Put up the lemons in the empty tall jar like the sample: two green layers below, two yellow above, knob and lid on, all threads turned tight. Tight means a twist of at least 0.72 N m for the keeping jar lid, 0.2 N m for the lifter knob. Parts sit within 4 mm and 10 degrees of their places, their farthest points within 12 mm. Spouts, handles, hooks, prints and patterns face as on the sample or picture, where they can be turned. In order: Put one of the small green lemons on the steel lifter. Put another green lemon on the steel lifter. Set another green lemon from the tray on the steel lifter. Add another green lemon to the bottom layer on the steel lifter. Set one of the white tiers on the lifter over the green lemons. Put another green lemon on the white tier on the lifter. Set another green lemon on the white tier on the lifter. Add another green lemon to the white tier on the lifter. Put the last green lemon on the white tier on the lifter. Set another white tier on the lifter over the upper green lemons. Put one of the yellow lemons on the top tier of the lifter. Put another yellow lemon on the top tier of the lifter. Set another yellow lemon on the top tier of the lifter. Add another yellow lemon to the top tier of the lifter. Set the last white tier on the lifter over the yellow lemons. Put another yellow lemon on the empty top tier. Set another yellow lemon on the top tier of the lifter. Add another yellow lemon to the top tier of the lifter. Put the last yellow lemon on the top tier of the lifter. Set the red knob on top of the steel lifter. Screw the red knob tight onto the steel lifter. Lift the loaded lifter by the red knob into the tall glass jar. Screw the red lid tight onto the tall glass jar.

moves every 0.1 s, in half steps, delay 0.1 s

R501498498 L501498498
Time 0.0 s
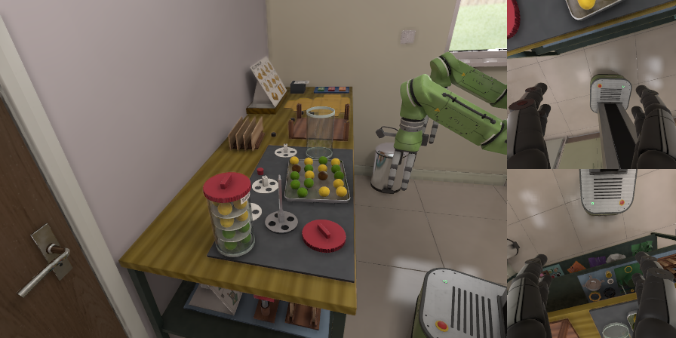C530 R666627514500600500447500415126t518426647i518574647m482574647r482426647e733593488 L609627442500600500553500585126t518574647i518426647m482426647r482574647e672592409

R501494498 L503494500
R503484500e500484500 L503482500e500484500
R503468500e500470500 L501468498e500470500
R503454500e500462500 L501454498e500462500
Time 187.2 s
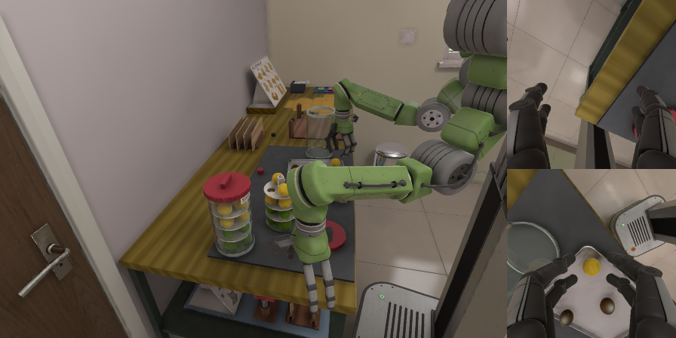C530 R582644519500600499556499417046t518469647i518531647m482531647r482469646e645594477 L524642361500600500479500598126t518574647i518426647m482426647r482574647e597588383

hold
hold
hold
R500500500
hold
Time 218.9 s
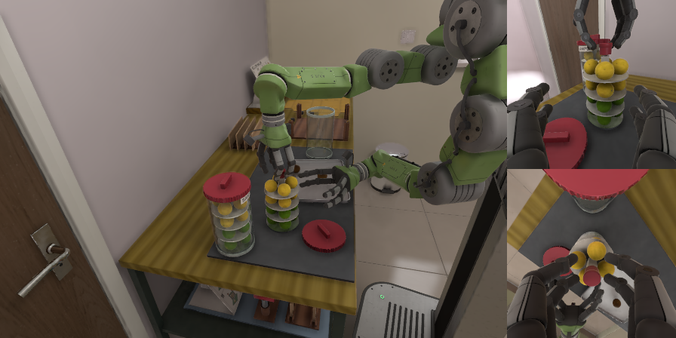C530 R511611430500600501448500585039t518473646i518527647m482527646r482473647e585549452 L539631435407507465465506594125t518571647i518429647m482429647r482571647e605598386

L481500513505506507500
hold
hold
hold
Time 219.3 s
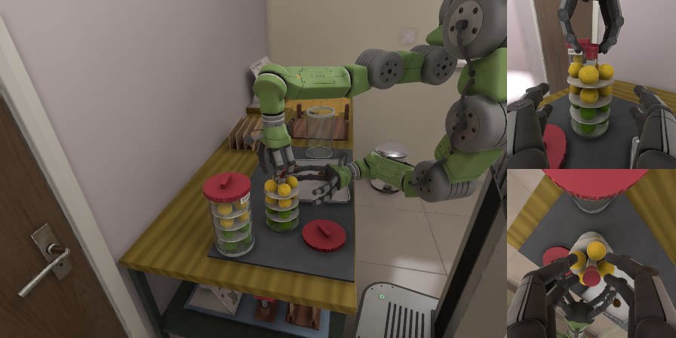C530 R511611430500600500448500585039t518473646i518527647m482527646r482473647e585549452 L534631439405503469469500595125t518571647i518429647m482429647r482571647e604599388

hold
hold
L487500497
L469502490
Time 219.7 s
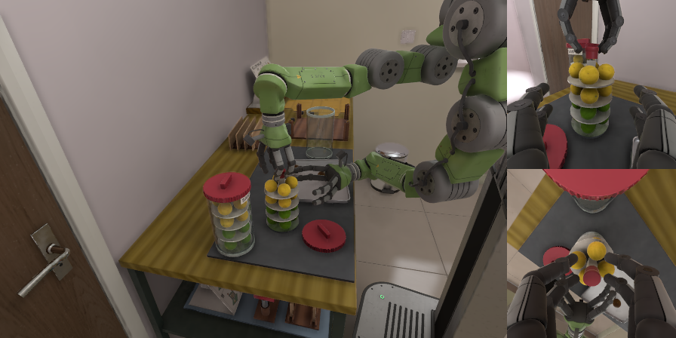C530 R511611430500600500448500585039t518473646i518527647m482527646r482473647e585549452 L533631439405503469469500595125t518571647i518429647m482429647r482571647e604599388

L460502485
L456502484
L454502483
L456502484500500500500
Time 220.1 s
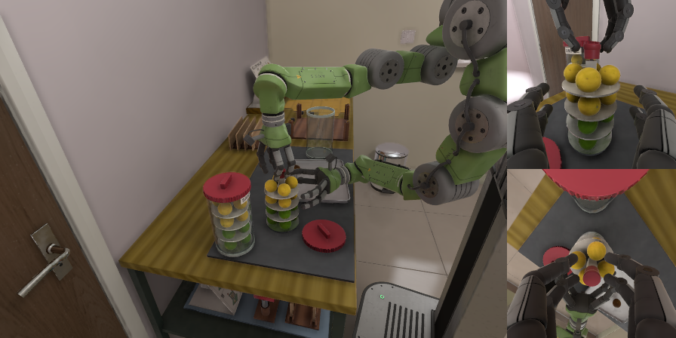C530 R511611430500600500448500585039t518473646i518527647m482527646r482473647e585549452 L524632435405503469469500595125t518571647i518429647m482429647r482571647e604599387

L462502486
L469502490
L484500494
L496498499500500500500
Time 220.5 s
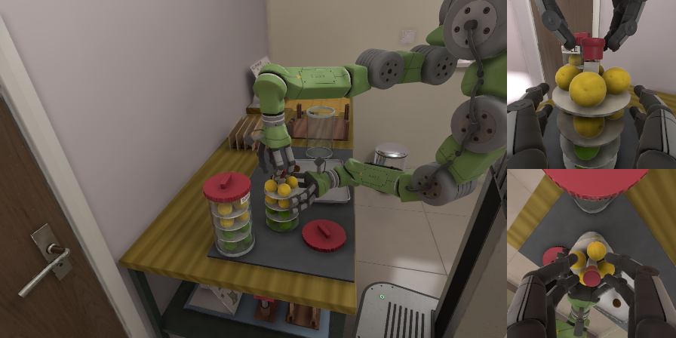C530 R511611430500600500448500585039t518473646i518527647m482527646r482473647e585549452 L515632433405503469469500595125t518571647i518429647m482429647r482571647e604600388

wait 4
L504498501
hold
hold
hold
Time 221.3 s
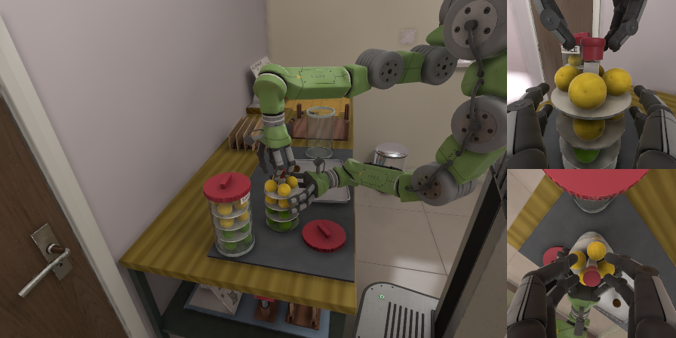C530 R511611430500600500448500585039t518473646i518527647m482527646r482473647e585549452 L515632433405503469469500595125t518571647i518429647m482429647r482571647e604600388

Lt500494500i500507501
hold
Lt500494500i500507500
Lt500494500i500506500
Lt500493500i500506500
Lt500493500i500507500
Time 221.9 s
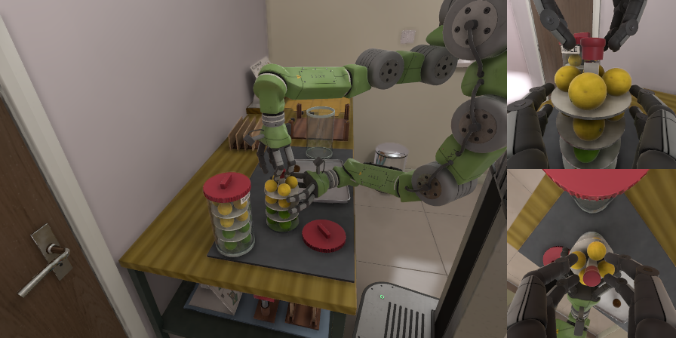C530 R511611430500600500448500585039t518473646i518527647m482527646r482473647e585549452 L515632433405503469469500595109t518563647i518438647m482429647r482571647e604600388

Lt500493499i500507499
Li500507499
Lt500493499i500509500
Lt500491499i500514500
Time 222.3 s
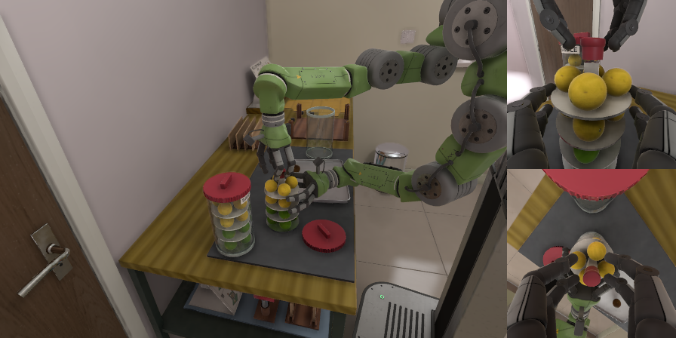C530 R511611430500600500448500585039t518473646i518527647m482527646r482473647e585549452 L515632432405503469469500595102t518559646i518440646m482429647r482571647e604600388

Lt500488500i500518501
Lt500484500i500520501
Lt500479501i500520501
Rt500503500i500496500m500497500r500503500
Rt500505500i500495500m500495500r500505500
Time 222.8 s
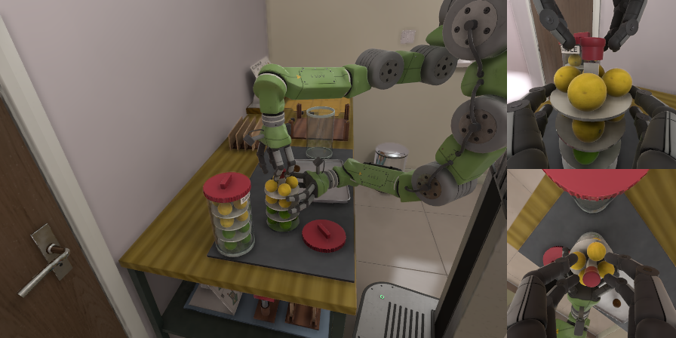C530 R511611430500600500448500585039t518473646i518527647m482527646r482473647e585549452 L515632433405503469469500595100t518557645i518441645m482429647r482571647e604600388

R504500501i500495500 L504498501t500492501i500510502
Rt500505500i500495500m500495500r500505500 Lt500487501i500515503
R502500501500506500500t500505500i500495500m500495500r500505500 Lt500482500i500518503
R502498504500524500500m500495500r500505500 Lt500481500i500518502
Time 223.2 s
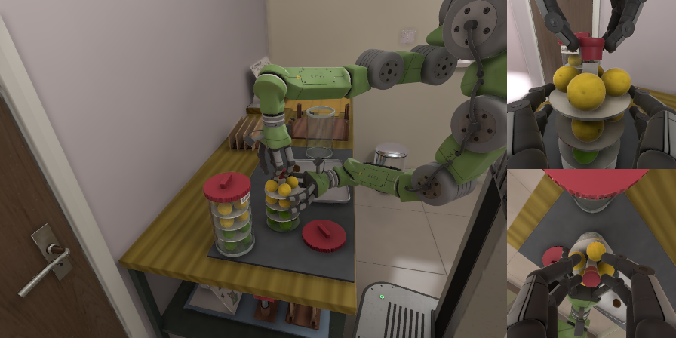C530 R511611430500600500449500586027t518479646i518521647m482522646r482478647e585549453 L515632433405503469469500595100t518556646i518440646m482429647r482571647e604600388

R501498508499548502500t500503499i500494498m500495498r500506498 Lt500480500
R500498513499576502500t500509496i500485494m500484494r500517494 Lt500479500
R500498516500596500500t500515493i500477489m500475489r500526489
R503498518500604500500t500512495i500482492m500477490r500524490
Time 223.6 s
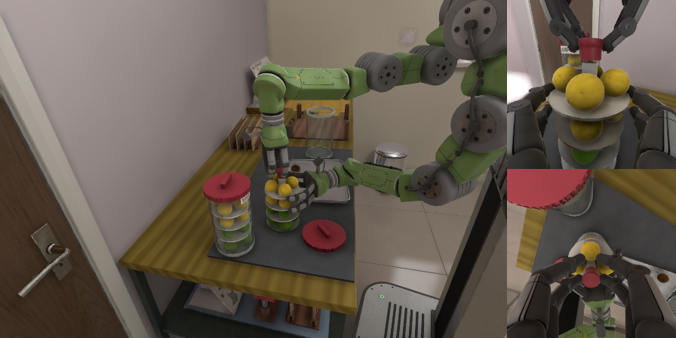C530 R510611432500600500491500600009t518486644i518511643m482519646r482479646e585551453 L515632433405503469469500595100t518555646i518439646m482429647r482571647e604600388

R506498518502608501500t500505498i500492497m500480492r500522491
R510498516502610501500t500491505i500514507m500499501r500504500
R513496516500608500500
R515498513500608500500i500513505r500505500
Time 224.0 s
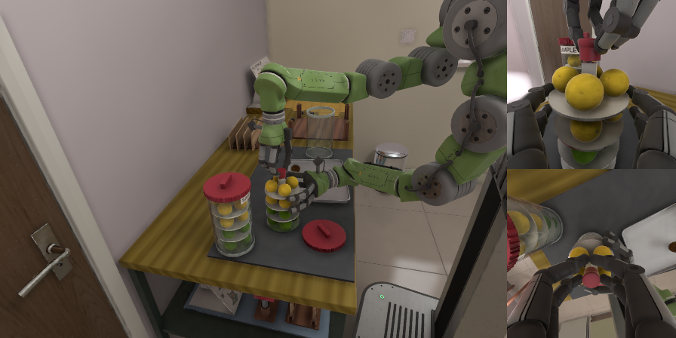C530 R511611435500600500566500575004t518488644i518508643m482520647r482479647e586556455 L515632433405503469469500595100t518555647i518438646m482429647r482571647e604600388

R518500510500608500500m500497500
R518500507500608500500m500496499r500507499
R520500504500608500500m500495499
R520500501501610498500m500494499r500507498
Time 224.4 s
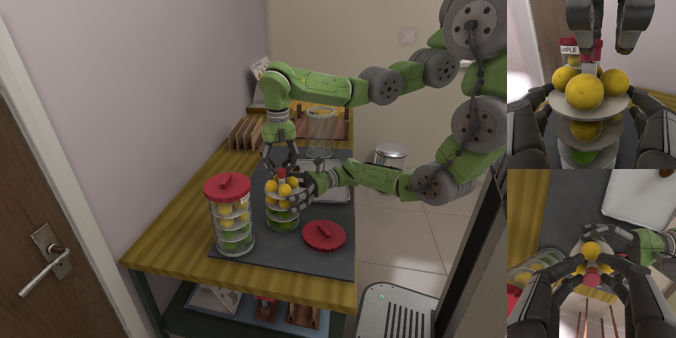C530 R514611437499600500600501503019t518483647i518518647m482521648r482480648e588561456 L515632433405503469469500595100t518555647i518438646m482429647r482571647e604600388

R518500497501606498500m500493498r500507498
R517500496500594500500m500492498r500507498
R515500494500584500500r500507498
R511500493501572498500m500491497r500508497
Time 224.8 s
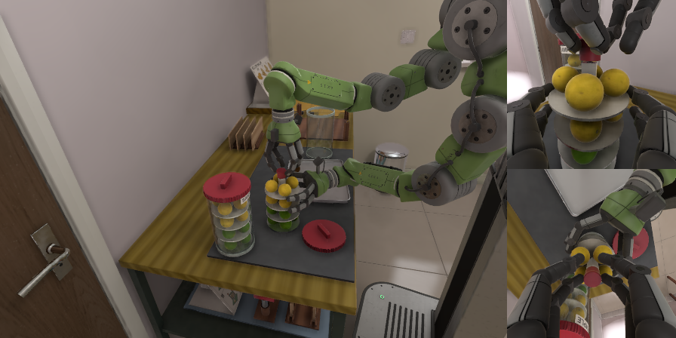C530 R518611436499600500575501434019t518483647i518518647m482522648r482481648e590566456 L515632433405503469469500595100t518555647i518438646m482429647r482571647e604600388

R508500494501564498500m500490497
R508500494500560500500m500489497
R506500492500558500500r500508497
R505498494500558500500m500488496
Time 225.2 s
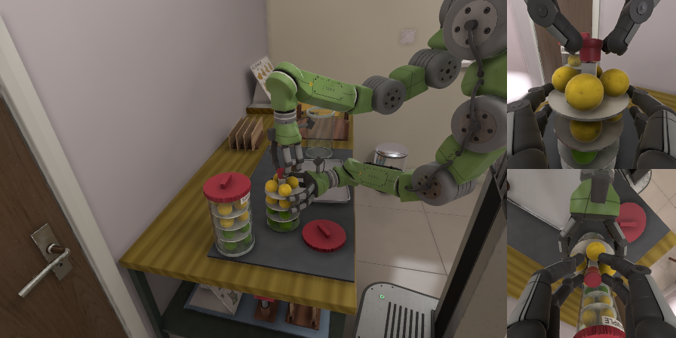C530 R519611434500600500535500406019t518483647i518518647m482522648r482481647e591568455 L515632433405503469469500595100t518555647i518438646m482429647r482571647e604600388

R504498493500560500500m500487496
R504500493502560501500m500486496
R502498491502560501500m500485496r500509497
R499498492500570500500m500485495
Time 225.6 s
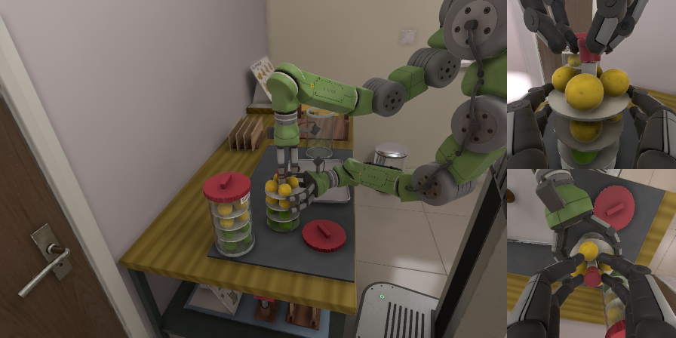C530 R519611432500600501490501400019t518483647i518518647m482521647r482481647e590569454 L515632433405503469469500595100t518555647i518438646m482429647r482571647e604600388

R498500490500580500500m500485495
R495498491500592500500m500484495
R492498491500604500500m500484495
R488498493500608503500m500484494r500511496
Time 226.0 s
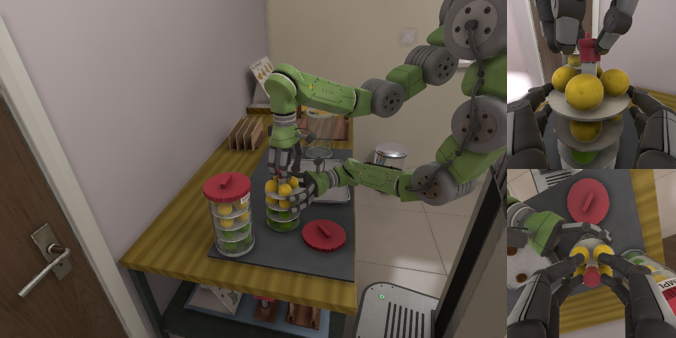C530 R518611429501600500432501426019t518483647i518518647m482520647r482480647e589569452 L515632433405503469469500595100t518555647i518438646m482429647r482571647e604600388

R488498495500608503500m500483494
R488498498499606502500r500512496
R487498503500600500500r500513496
R490498502500580500500
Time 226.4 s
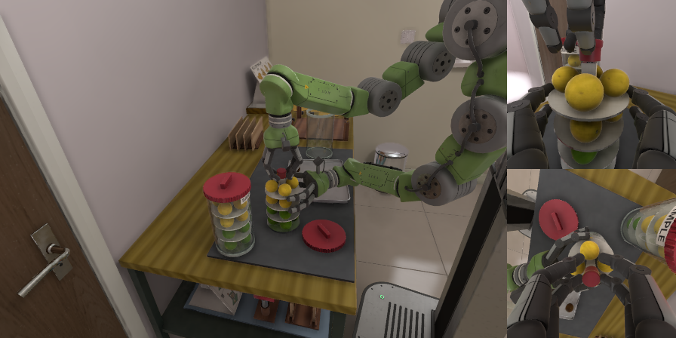C530 R515611428500600500400500498019t518483647i518518647m482519647r482479647e586568451 L515632433405503469469500595100t518555647i518438646m482429647r482571647e604600388

R495498503499554502500m500483494r500514495
R499498504499528502500r500515495
Rr500516495
hold
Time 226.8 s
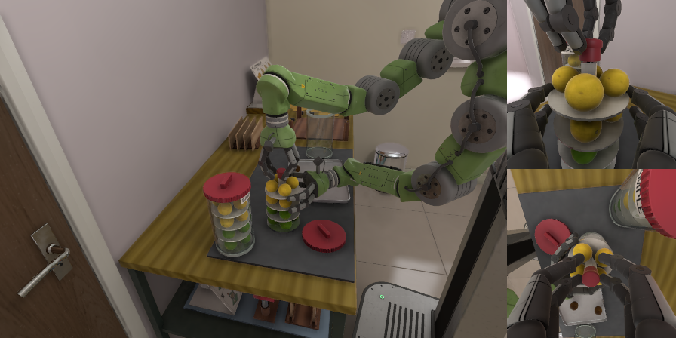C530 R513611428500600500405501533019t518483647i518518647m482518647r482479647e585566451 L515632433405503469469500595100t518554647i518438646m482429647r482571647e604600388

Rr500517494
Rt500496500i500503500m500486494r500515495
Rt500491500i500509500m500493495r500509495
Rt500490500i500509500m500496495r500506495
Ri500507500m500497496r500505496
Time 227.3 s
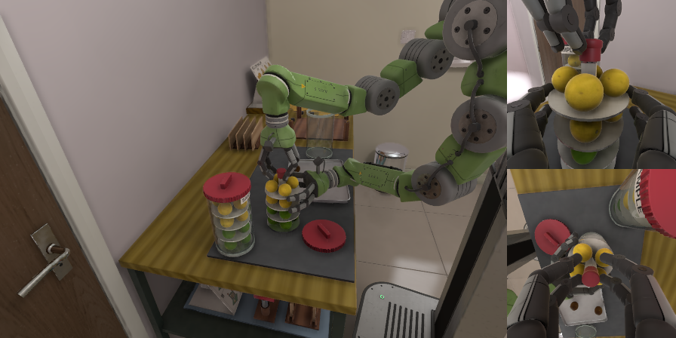C530 R513611428500600500405501532029t518477647i518522647m482519646r482479646e585566451 L515632433405503469469500595100t518554647i518438646m482429647r482571647e604600388

Rm500498497r500504497
Rm500499499r500503498
R504496501502494501500m500501500r500503499
R506496499502476501500m500502501r500502499
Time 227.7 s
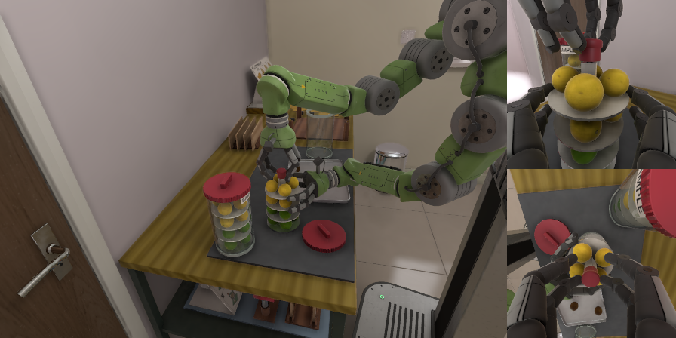C530 R513612428500600500405500532039t518472647i518527647m482520644r482477645e585567452 L515632433405503469469500595100t518554647i518438646m482429647r482571647e604600388

R510496498500454500500m500504501r500501500
R514496502500428500500m500505502r500501500
R517498504500410500500m500506502r500499500
R517500504501400498500r500499501
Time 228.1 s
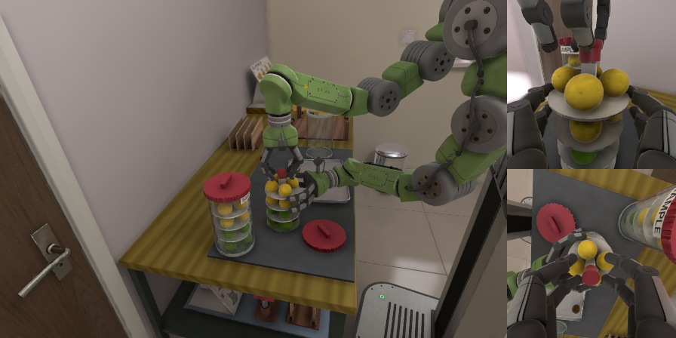C530 R515611428500600500401500490039t518472647i518527647m482524645r482477645e586568451 L515632433405503469469500595100t518554647i518438646m482429647r482571647e604600388

R519500505501396498500r500497501
R516498508500396500500r500496502
R514498512500396500500
R511498515500398500500
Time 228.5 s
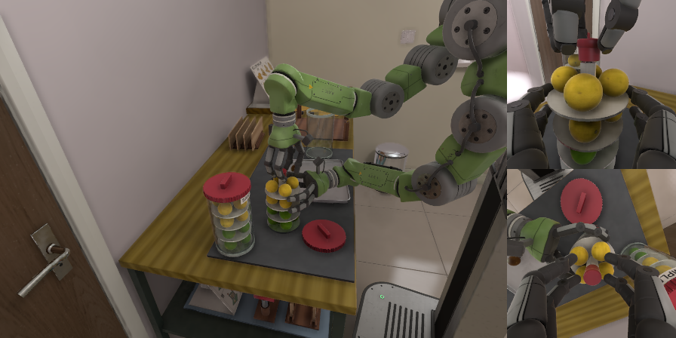C530 R518611430500600500436500423039t518472647i518527647m482527646r482474646e589569452 L515632433405503469469500595100t518553647i518437646m482429647r482571647e604600388

R508498515501398498500r500499500
R506498515501404498500
R504498514500412500500
R501498511500426500500
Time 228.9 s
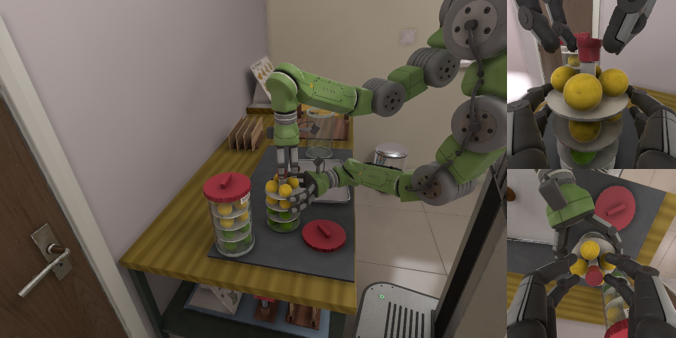C530 R519611433500600501506501400039t518472647i518527647m482527646r482473647e590569454 L515632433405503469469500595100t518553647i518437646m482429647r482571647e604600388

R499498510500436500500
R498498509500428500500
R497500510500416500500
R493498512500406500500
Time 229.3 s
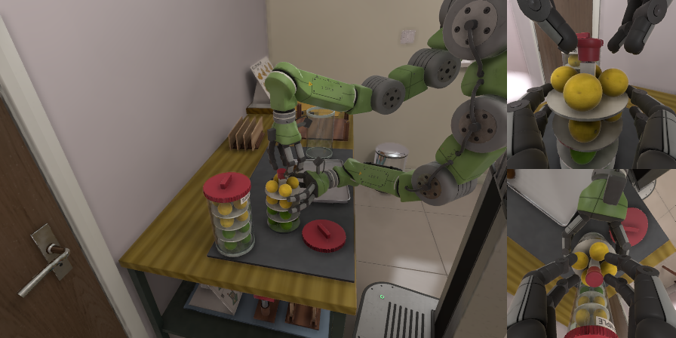C530 R518611435500600500558500418039t518472647i518527647m482527646r482473647e590568455 L515632433405503469469500595100t518553647i518437646m482429647r482571647e604600388

R491498511500400500500
R489496507500396500500
R489496504500396500500
R489498501499398502500
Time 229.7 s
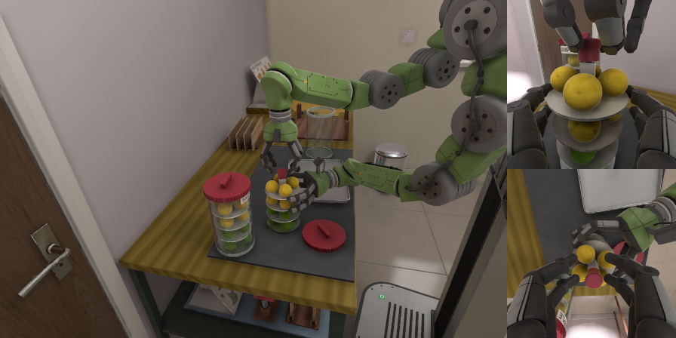C530 R515611437500600500598500481039t518472647i518527647m482527646r482473647e589564456 L515632433405503469469500595100t518553647i518437645m482429647r482571647e604600388

R487496500500396503500
R488496495502396501500
R489496491500398500500
R491498490500396500500e491470495 Le499502502
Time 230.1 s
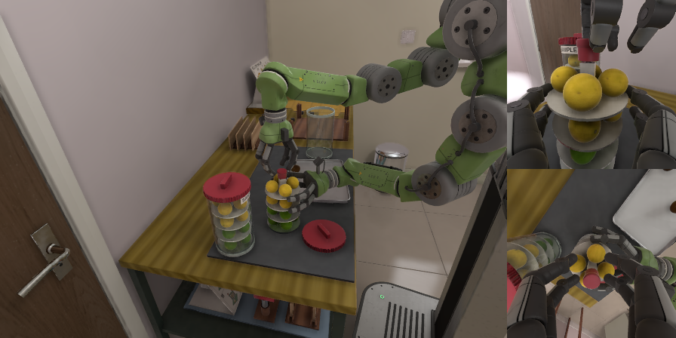C530 R512611436500600501583500556039t518472647i518527647m482527646r482473647e587559456 L515632433405503469469500595100t518553647i518437645m482429647r482571647e604600388

R495498488499396502500e492472494
R497498487499398502500
R499498486500396500500
R503498484500396500500
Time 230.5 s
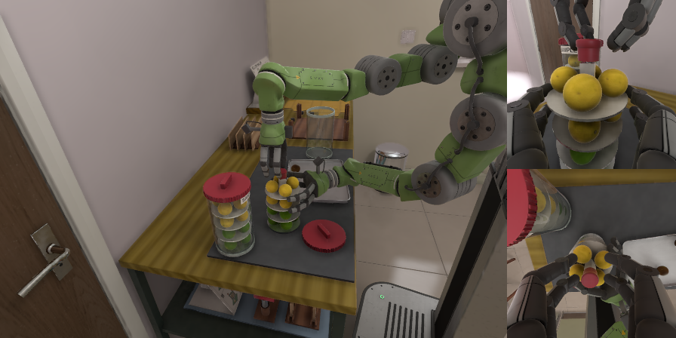C530 R510611433500600500519500598039t518472647i518527647m482527646r482473647e585553454 L515632433405503469469500595100t518553647i518436645m482429647r482571647e604599388

R504496485499398502500
R509498486500400500500
R512498489500406500500
R509496492500426500500e503500497
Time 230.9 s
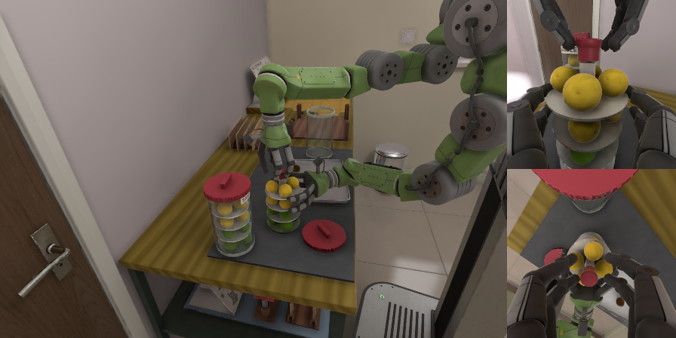C530 R511611430500600500445500584039t518472647i518527647m482527646r482473647e585550453 L515632433405503469469500595100t518552647i518436645m482429647r482571647e604599388

R508498496500450500500e500508497
R507498498500474500500e500504500
hold
hold
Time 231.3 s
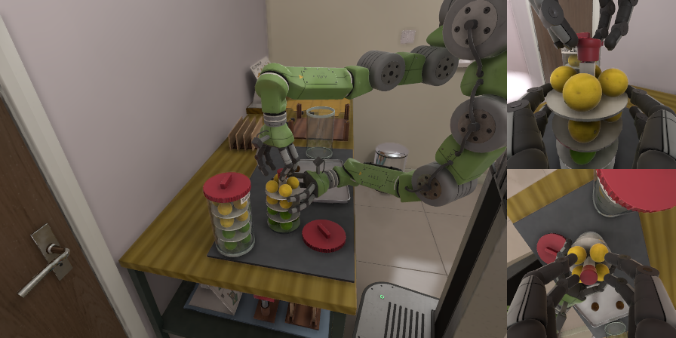C530 R512610429500600500421500562039t518472647i518527647m482527646r482473647e586550452 L515632433405503469469500595100t518552647i518437645m482429647r482571647e604600388

R502500501
hold
hold
R507500498
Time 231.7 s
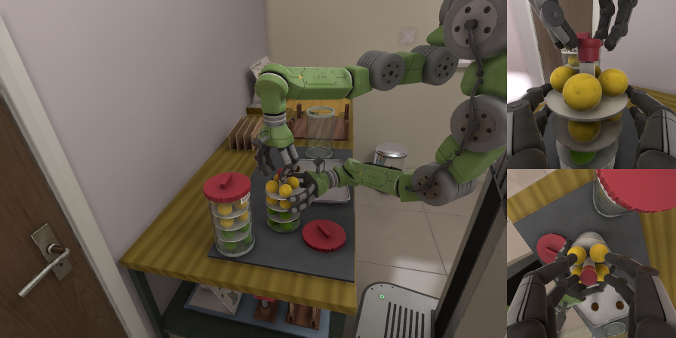C530 R512611429500600500422500562039t518472647i518527647m482527646r482473647e585550452 L515632433405503469469500595100t518552647i518436645m482429647r482571647e604600388

R508500494497502500500
R508500494
R504498498500500500500
hold
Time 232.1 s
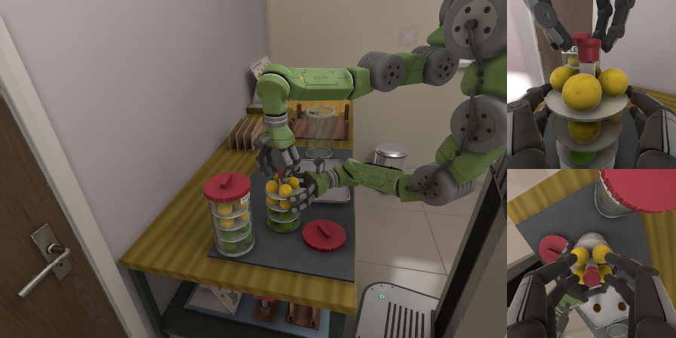C530 R512611428500600499422501563039t518472647i518527647m482527646r482473647e586551452 L515632433405503469469500595100t518552647i518436645m482429647r482571647e604600388

hold
R504500501t500504500i500497500m500498500r500503500
R504500501t500506500i500495500m500495500r500505500
R504500501i500495500r500505500
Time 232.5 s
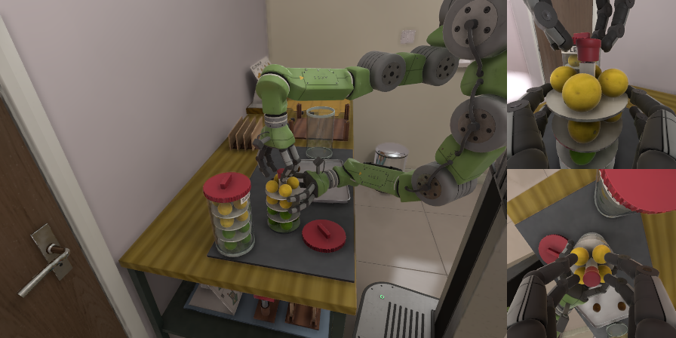C530 R512611428500600500422500563036t518474647i518526647m482526646r482474647e586550452 L515632433405503469469500595100t518552647i518436645m482429647r482571647e604600388

R502500501500504500500t500506500i500495500m500495500r500505500
R500498503500522500500t500505500i500495500m500495500r500505500
R498498506500544500500i500495500r500505500
R497498510499570502500t500503499i500496499m500496499r500504499
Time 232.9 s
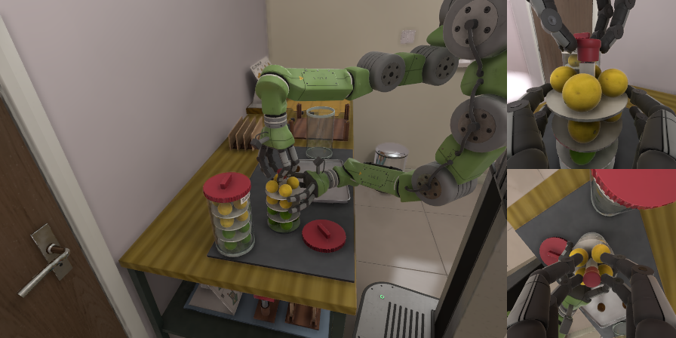C530 R512611428500600500430501571023t518481647i518520647m482522647r482479647e586551452 L515632433405503469469500595100t518552647i518436645m482429647r482571647e604600388

R497498513499590502500t500507497i500490496m500489496r500512496
R499498517500602500500t500500499i500499500m500496500r500504499
R502498517500606500500t500498501m500495500
R504498517502606501500i500504502
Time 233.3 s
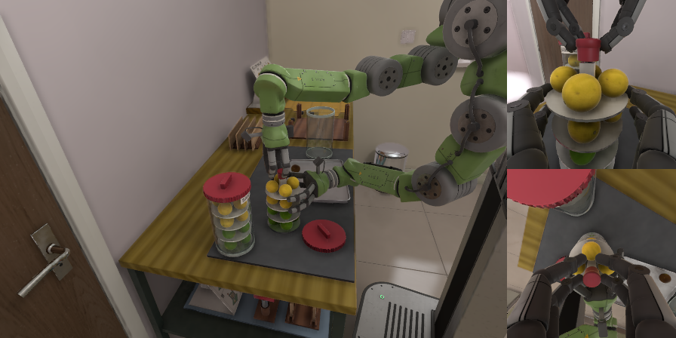C530 R511611431500600499492501600014t518485645i518514645m482521647r482480647e585554453 L515632433405503469469500595100t518552647i518436645m482429647r482571647e604600388

R507500516500604500500m500494499r500505499
R511500515500604500500m500494499r500506499
R513500513500606500500m500493499
R515500510500606500500r500507499
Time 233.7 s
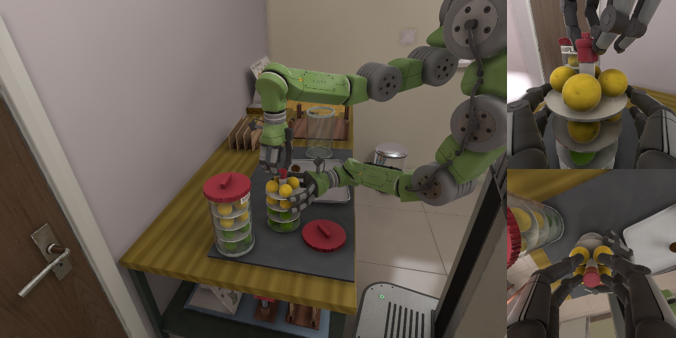C530 R512611434499600500565501576019t518482647i518517646m482520648r482479647e586558455 L515632433405503469469500595100t518552647i518436645m482429647r482571647e604600388

R516500508500606500500m500492498r500507498
R519500505500606500500r500508498
R519500503500604500500m500491497
R517500498500604500500r500509497
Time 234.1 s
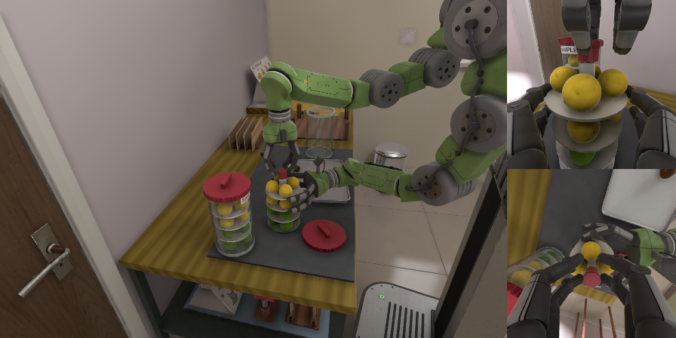C530 R515611436499600500600501505019t518482647i518517646m482520648r482480648e589563456 L515632433405503469469500595100t518552647i518436645m482429647r482571647e604600388

R517500496500604500500m500491497
R516500493500600500500m500490497r500509497
R515500492501594498500m500489496r500510497
R509498492501580498500
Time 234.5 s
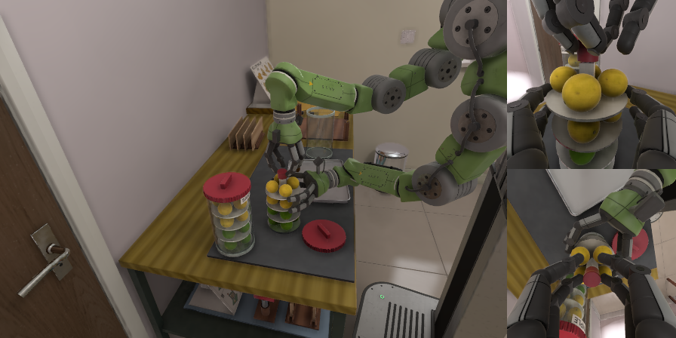C530 R518611435499600501575501434019t518482647i518517646m482520647r482480647e591567455 L515632433405503469469500595100t518552647i518436645m482429647r482571647e604600388

R506500492500566500500m500489496
R506500492499558502500m500488496r500511496
R506498492500556500500
R504498493500558500500m500487496r500512496
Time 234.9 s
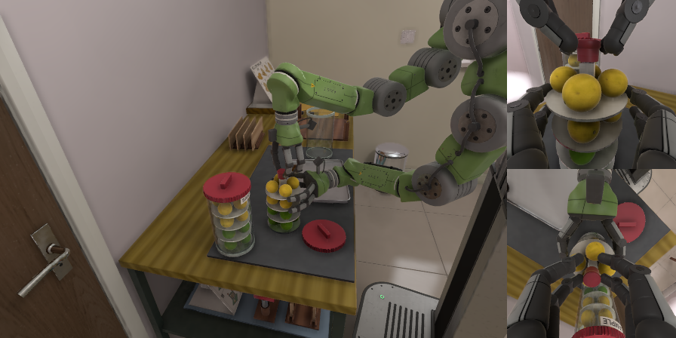C530 R519611433500600501534501406019t518482647i518517646m482520647r482480647e591569454 L515632433405503469469500595100t518552647i518436645m482429647r482571647e604600388

R504498493500558500500
R504498493500558500500
R502498491500560500500m500486496r500513496
R501498490499572502500m500486495r500513495
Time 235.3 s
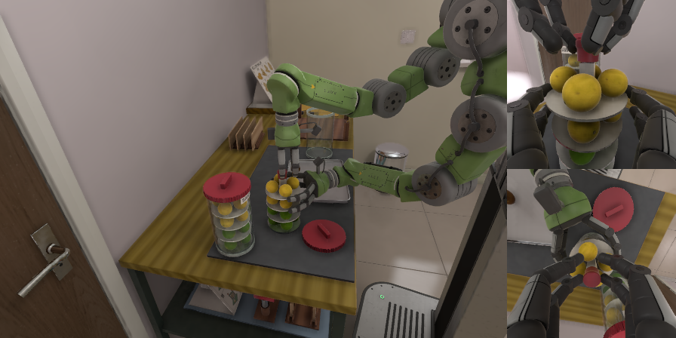C530 R520611431501600501490501400019t518482647i518517646m482520647r482480647e590570453 L515632433405503469469500595100t518552647i518436645m482429647r482571647e604600388

R498500490499586502500m500485495
R495498488500596500500r500514495
R492498488500602500500
R489498491499606502500m500484495r500515495
